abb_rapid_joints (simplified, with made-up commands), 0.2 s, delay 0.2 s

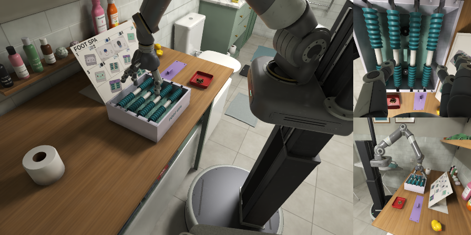R joints -24 48 -42 111 39 46 -42, 568 -87 150, 3 -1 -100, 95 -32 4, 93, tips 0 -56 184, 30 107 170, 0 61 183, -30 109 169. Torso joints 922. Base. Camera 317 683 731, 10 -71 -69, -98 -19 6
MoveAbsJ [-24.2,47.7,-42.0,110.9,38.7,45.8,-42.4], v10, fine, tool0;
g_MoveTo 93.4;
Set_thumb [0.0,-56.0,183.8];
Set_index [30.3,107.4,169.7];
Set_middle [0.0,60.8,183.2];
Set_ring [-30.3,108.8,168.7];
Set_torso [921.5];
Set_base [0.0,0.0,0.0];

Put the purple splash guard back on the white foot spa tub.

g_MoveTo 152.3;
Set_thumb [0.0,-93.6,175.5];
Set_index [30.3,91.4,177.8];
Set_middle [0.0,90.2,178.1];
Set_ring [-30.3,91.3,177.9];
Set_base [0.1,0.0,0.0];
